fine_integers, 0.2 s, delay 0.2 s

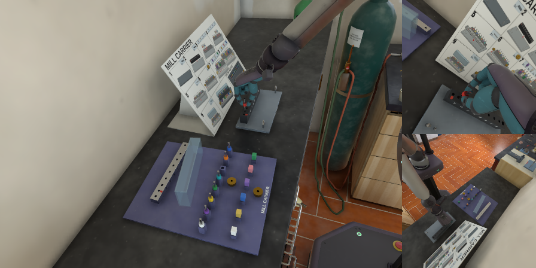R 584 -143 86, 2 1 -100, 100 4 2, 0, tips 15 37 124, 16 59 125, 6 45 63, -10 43 56, -22 42 51. Base. Camera 339 593 673, 38 -63 -68, -90 -41 -13
58446,-14290,8624,21774,22597,319,32,1519,3653,12425,1576,5869,12537,625,4501,6279,-995,4253,5602,-2170,4158,5122,0,0,0

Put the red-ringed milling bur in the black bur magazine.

58448,-14313,7618,21772,22596,317,0,1629,4919,12022,1775,4646,12125,617,4445,6308,-1003,4215,5618,-2134,4156,5119,-15,-10,-1
